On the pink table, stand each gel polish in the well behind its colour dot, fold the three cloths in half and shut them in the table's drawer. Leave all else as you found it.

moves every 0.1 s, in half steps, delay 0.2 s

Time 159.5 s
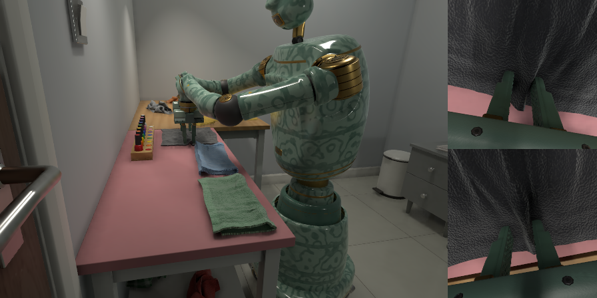C519 R458579552500600500402500479022e502536608 L467577505500600500598500521022e505534445

L500502500500500500497
R500502500500500500497
L500500500500500500497
R500502500500500500497
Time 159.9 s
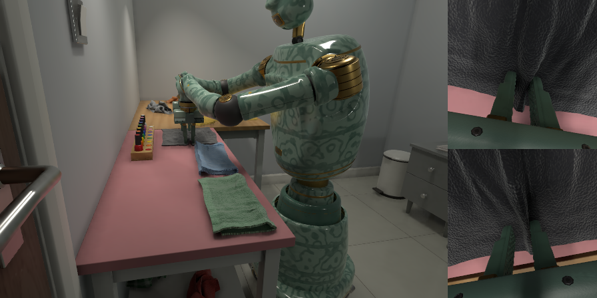C519 R458579552500600500402500479017e502536608 L467577505500600500598500521017e505534445

L502502499500500500497
R503500501500500500497
L500502500500500500497
R502502499500500500497
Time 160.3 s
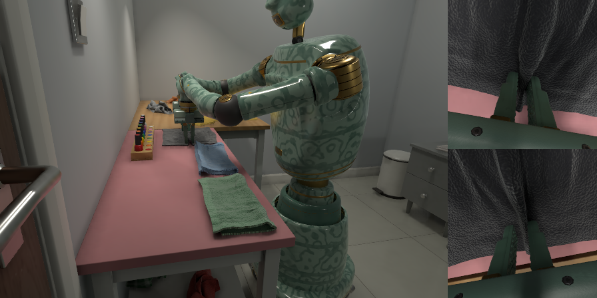C519 R458579552500600500402500479013e502536608 L467577505500600500598500521013e505534445

L501502497500500500497
R502502499500500500497
hold
hold
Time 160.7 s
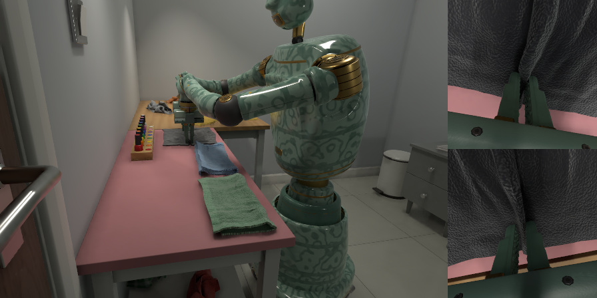C519 R458579552500600500402499479008e502536608 L467577505499600500598500521008e505534445

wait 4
R500488500 L499490498
R498474501 L497474497
R496460500 L495458498499500498497
R495448498 L493446498
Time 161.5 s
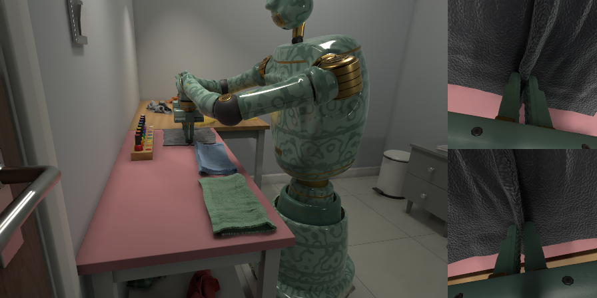C519 R457576552500600500402500479006e502535609 L467575505500600500598500521007e505532444

R493442498 L493442498
R493442498 L493442498
R495442498 L493444498
R495444498 L493444498500500500508
